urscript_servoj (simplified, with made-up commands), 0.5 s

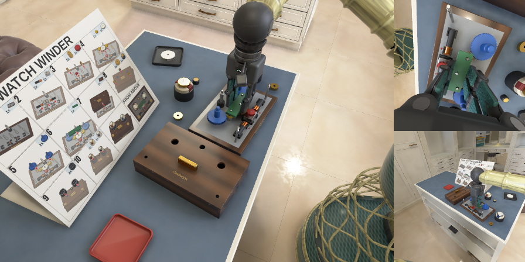R joints 120 41 77 110 113 88 5, 660 -107 64, 0 1 -100, 87 -48 0, 29. Torso joints 406. Base. Camera 768 518 653, 0 -65 -76, -100 -4 3
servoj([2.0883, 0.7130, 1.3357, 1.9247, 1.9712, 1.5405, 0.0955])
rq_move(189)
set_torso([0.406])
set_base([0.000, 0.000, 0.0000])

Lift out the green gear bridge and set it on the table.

servoj([2.1287, 0.7889, 1.3585, 1.8683, 1.9963, 1.6329, -0.0091])
rq_move(219)
